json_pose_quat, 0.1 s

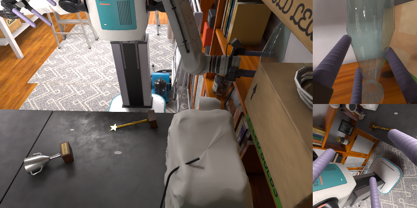R 376 -232 1212, 23 76 -60, 95 -32 -5, 116. L 600 598 1129, 27 96 9, 94 -28 17, 74. Camera 1183 264 1526, -71 -5 -70, -5 100 -2
{"right": {"position": [0.376, -0.232, 1.212], "rotation": [0.278, -0.734, -0.513, -0.348], "gripper": 0.116}, "left": {"position": [0.600, 0.598, 1.129], "rotation": [0.395, -0.501, -0.449, -0.625], "gripper": 0.074}}

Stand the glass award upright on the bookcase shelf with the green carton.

{"right": {"rotation": [0.277, -0.734, -0.513, -0.348]}, "left": {"position": [0.600, 0.598, 1.128], "rotation": [0.396, -0.501, -0.448, -0.626], "gripper": 0.093}}
